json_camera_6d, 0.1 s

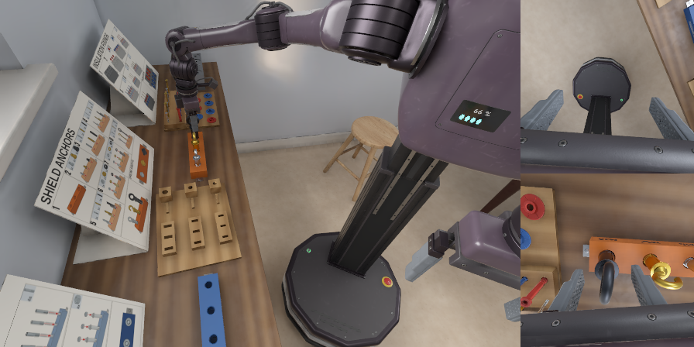R -244 -186 989, -5 67 74, 36 71 -61, 59. L 258 149 348, -5 66 75, -92 -32 23, 110. Base. Camera 730, 5 -66 -75
{"right": {"position": [-0.244, -0.186, 0.989], "rotation": [0.932, -0.238, 0.272, 0.359, 0.705, -0.611], "gripper": 0.059}, "left": {"position": [0.258, 0.149, 0.348], "rotation": [-0.388, 0.677, -0.625, -0.921, -0.318, 0.227], "gripper": 0.110}, "base": [0.000, 0.000, 0.000]}

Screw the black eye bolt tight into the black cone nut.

{"right": {"position": [-0.244, -0.186, 0.987], "rotation": [0.637, -0.555, 0.535, 0.769, 0.503, -0.393], "gripper": 0.059}, "left": {"position": [0.258, 0.149, 0.348], "rotation": [-0.388, 0.676, -0.626, -0.921, -0.319, 0.226], "gripper": 0.110}, "base": [0.000, 0.000, 0.000]}
